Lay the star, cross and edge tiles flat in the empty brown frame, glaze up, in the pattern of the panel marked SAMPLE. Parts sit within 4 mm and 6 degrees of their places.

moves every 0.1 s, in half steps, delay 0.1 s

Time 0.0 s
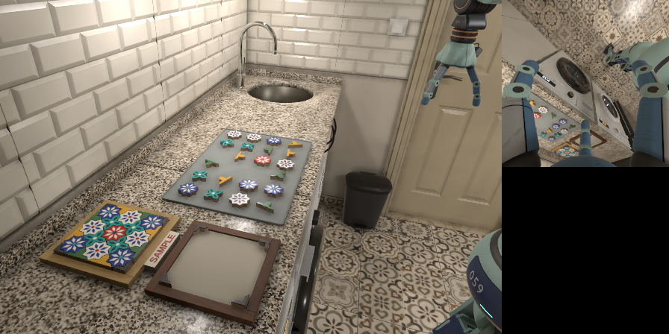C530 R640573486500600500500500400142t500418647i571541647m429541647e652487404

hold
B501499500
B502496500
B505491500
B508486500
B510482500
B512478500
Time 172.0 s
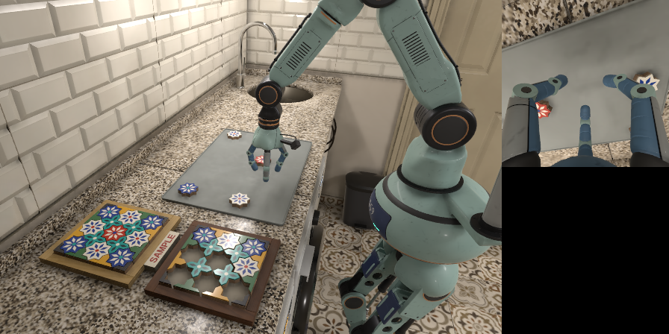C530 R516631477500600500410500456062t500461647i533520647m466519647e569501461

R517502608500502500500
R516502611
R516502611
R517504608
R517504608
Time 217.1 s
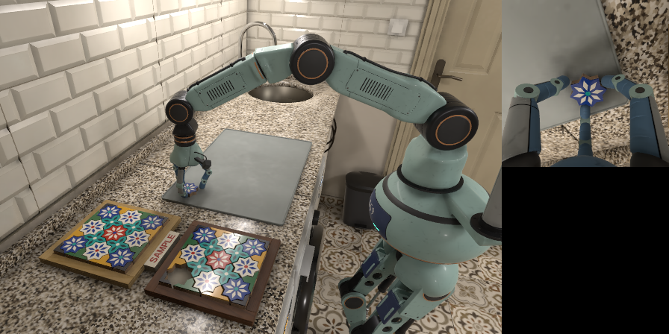C530 R457640464501600501404501472052t500467647i529517647m471517647e536543457

Rt500503498i495497497m505497497
Rt500506496i491494495m510494495
R500498500t500508497i489493496m512493496
R500480500m511494496
R500462496
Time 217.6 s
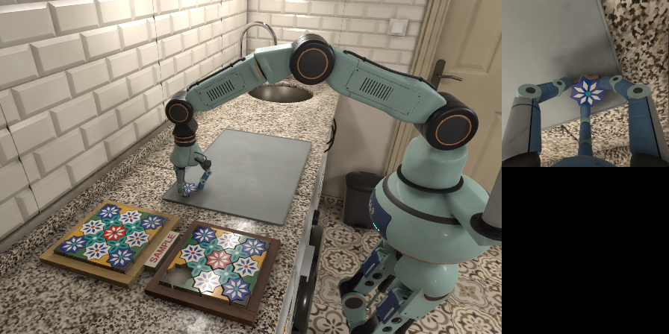C530 R457640464501600501404501472048t500468646i528516646m472516646e536543457

R503460477
R505468453500498500500i489495497
R508474426500494500500
R511480408500494500500
R511484401500494500500
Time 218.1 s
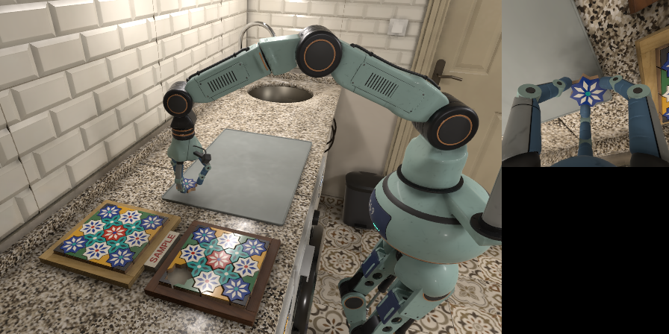C530 R458632454500600501405501470048t500468646i528516646m472516646e538537452

R513490400500494500500
R511494401500494500500
R511496401500494500500
R512498398497494499500
R511500401497494499500
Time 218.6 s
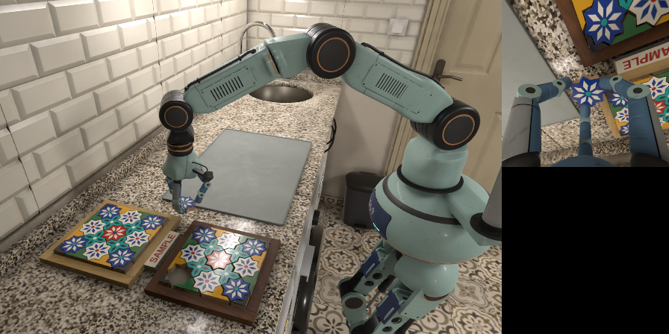C530 R461629427500600501407501464048t500468646i528516646m472516646e541535439

R509502402500494500500
R512504398500494500500
R513506400500494500500
R511508401498494501500
R510512411498494501500
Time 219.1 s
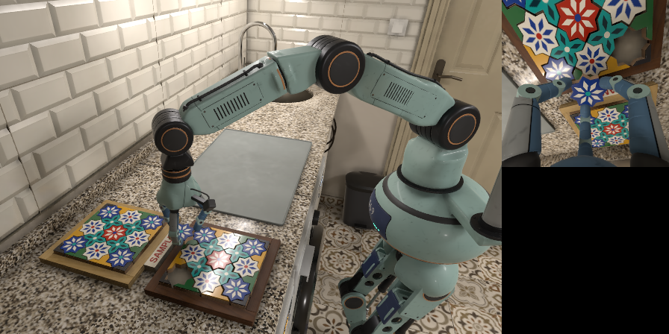C530 R464630400500600501409501459048t500468646i528516646m472516646e541539425

R510512422500494500500
R507510438500494500500m510493497
R505510458
R502510480498498501500
R499508494
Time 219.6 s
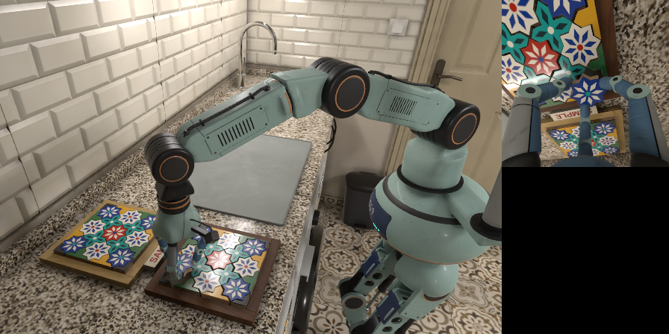C530 R466633381500600501411501455048t500468646i528516646m472516646e542547415

hold
R500502500
hold
Ri491494497
hold
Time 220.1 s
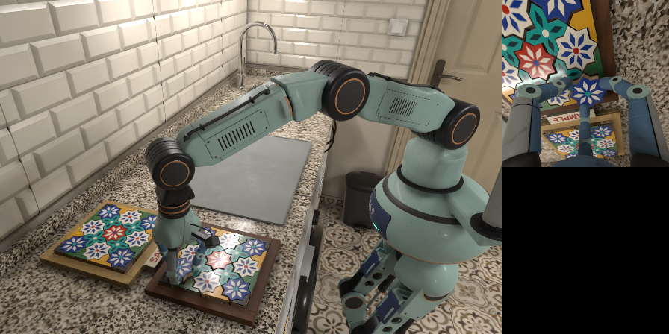C530 R466634380500600501411500455048t500468646i527516646m472515646e542548415

hold
R500500500500498500500
R498504501500496500500
R497506499500496500500
R499506498
R500506500
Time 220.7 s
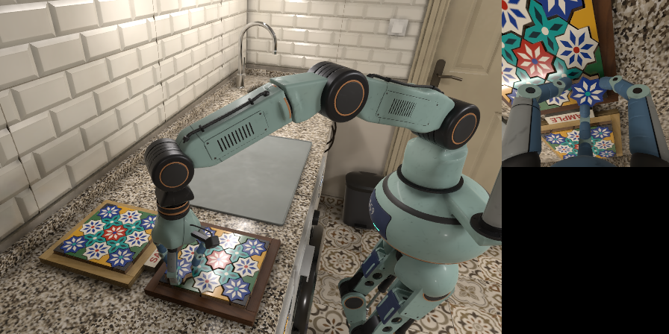C530 R465635380500600500412500453048t500468646i528516646m472515646e542549415

R501506502i491494497m511495497
R500504500
R500502500
hold
hold
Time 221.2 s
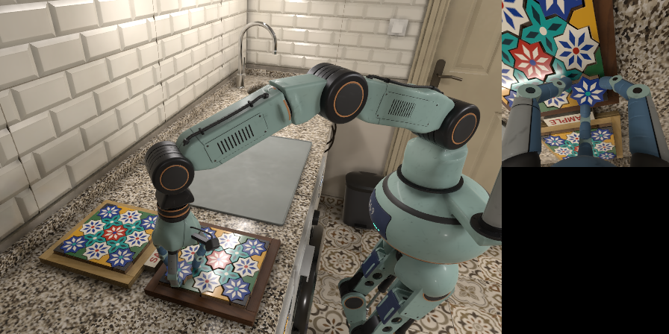C530 R466636380500600501412500453048t500468646i528516646m472516646e541549415

hold
Rt500504499i495497498m505497498
Rt500501500i499500500m501500500
R499500498t500498500i502501500m498501500
Rt500497500i502501500m498501500
hold
Rt500499500m498501500
Ri501501500
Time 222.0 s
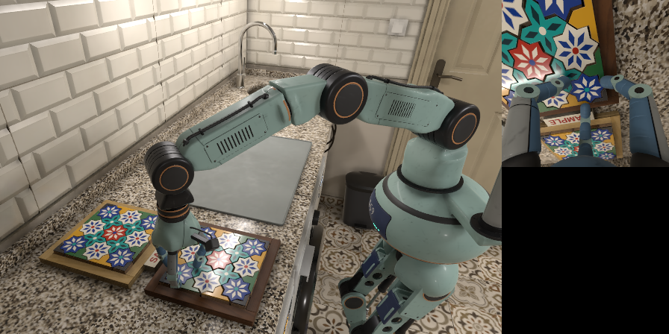C530 R465636380500600501412500453054t500465646i530517646m470517647e541550415

Rt500499500
hold
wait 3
R500480500
R502460503
R509452516
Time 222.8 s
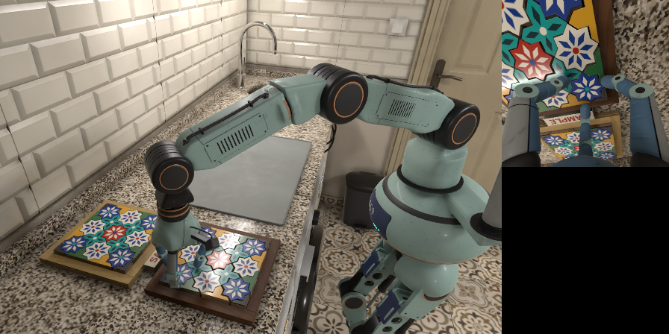C530 R465635380500600501412500453056t500464646i531518646m469518647e542549415

R517456529
R526458540
R531462549
R532468555
R534470559
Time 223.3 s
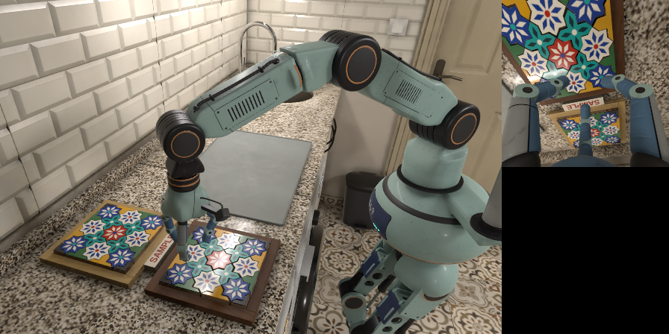C530 R471623388499600500412500452056t500464646i531518646m469518647e547533420

R538470561
R540470565
R541472566
R540474565
R527484542
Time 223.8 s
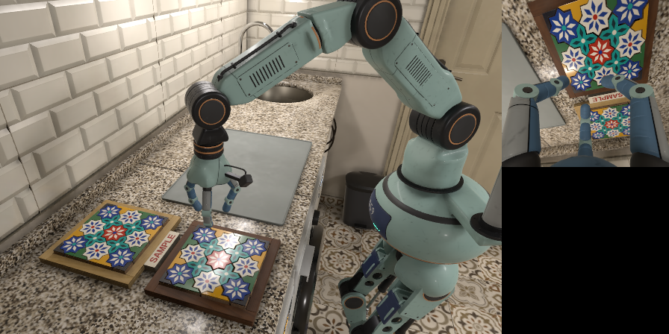C530 R481615405499600500412499453056t500464646i531518646m469518647e556515430

hold
hold
hold
R500500500
hold
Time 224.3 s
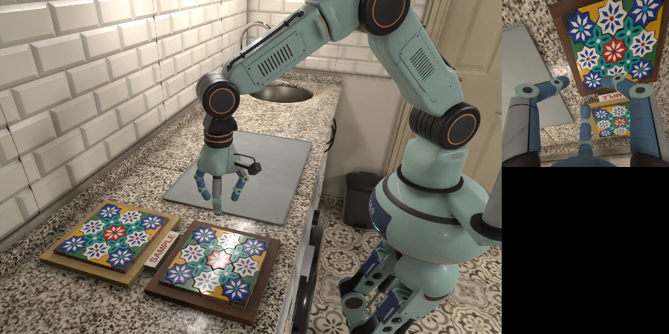C530 R485613410500600500412500453056t500464646i531518646m469518647e559511433

hold
hold
hold
hold
hold
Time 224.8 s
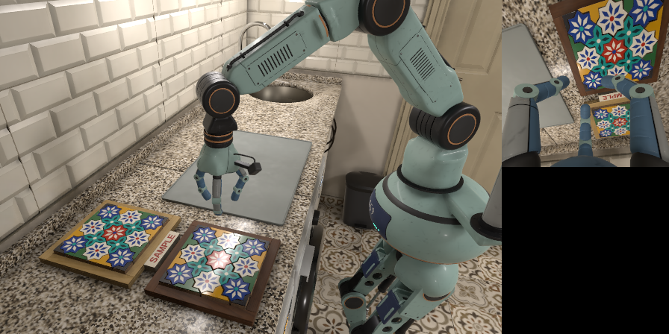C530 R485613410500600501412500453056t500464646i531518646m469518647e559511433

hold
hold
hold
hold
hold
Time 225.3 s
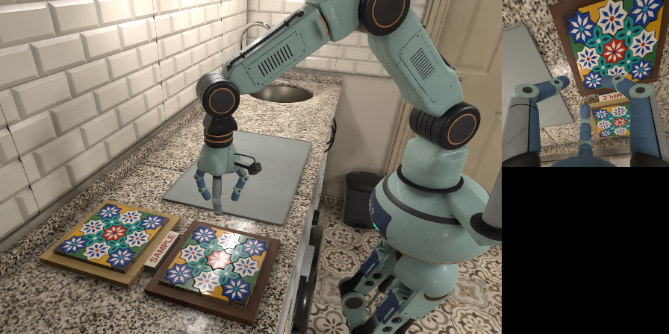C530 R485613410500600501412500453056t500464646i531518646m469518647e559511433

done
